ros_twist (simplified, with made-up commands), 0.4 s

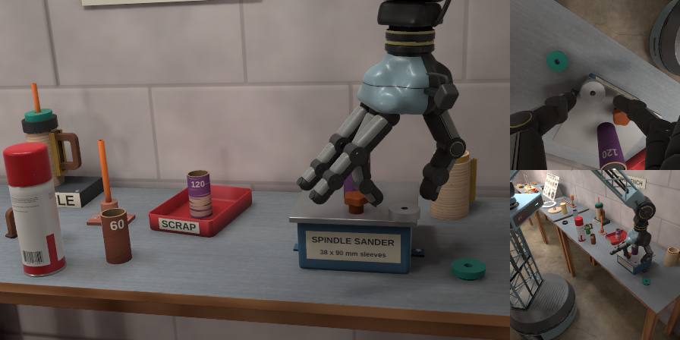R 801 -90 124, -4 2 -100, -95 31 5, 53, tips 0 -40 175, 30 124 157, 0 37 178, -30 122 160. Base. Camera 216 -708 424, 48 82 -30, 85 -52 -6

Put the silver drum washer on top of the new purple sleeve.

twist: {linear: {x: 0.001, y: -0.006, z: -0.022}, angular: {x: 0.00, y: 0.00, z: 0.00}}
gripper: {position: 0.054}
thumb: {thumb_x: 0.000, thumb_y: 0.000, thumb_z: 0.000}
index: {index_x: 0.000, index_y: 0.000, index_z: 0.000}
middle: {middle_x: 0.000, middle_y: 0.000, middle_z: 0.000}
ring: {ring_x: 0.000, ring_y: 0.000, ring_z: 0.000}
cmd_vel: {linear: {x: 0.000, y: 0.000}, angular: {z: 0.000}}
